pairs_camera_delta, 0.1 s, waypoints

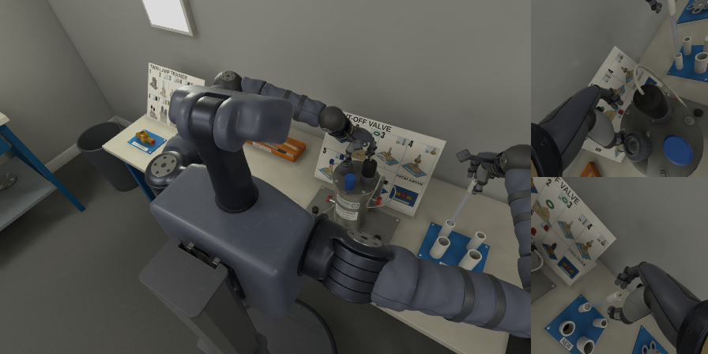R 593 15 873, 11 66 75, 34 -73 59, 44, tips 15 17 124, 24 76 125, 7 76 125, -10 40 66, -21 39 59. L 308 -64 1016, 12 65 75, -90 39 -19, 50, tips 4 -18 123, 24 -83 125, 7 -83 126, -10 -40 66, -22 -39 60. Base. Camera 1034, -12 -65 -75

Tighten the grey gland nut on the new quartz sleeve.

R: position x=-1 y=+1 z=-1 rotation rx=+0.2 ry=-0.1 rz=-0.6 grip=-1 thumb thumb_x=+0 thumb_y=-1 thumb_z=+0 middle middle_x=+0 middle_y=+0 middle_z=+0 ring ring_x=+0 ring_y=+0 ring_z=+0 little little_x=+0 little_y=+1 little_z=+0 | L: position x=-2 y=+17 z=-14 rotation rx=-0.1 ry=+0.0 rz=-0.1 grip=+3 thumb thumb_x=+16 thumb_y=+4 thumb_z=+2 index index_x=+0 index_y=-1 index_z=+0 middle middle_x=-1 middle_y=-1 middle_z=+0 ring ring_x=+0 ring_y=+0 ring_z=+0 little little_x=+1 little_y=+0 little_z=-1 | base forward=+0 left=+0 turn_left=+0.0
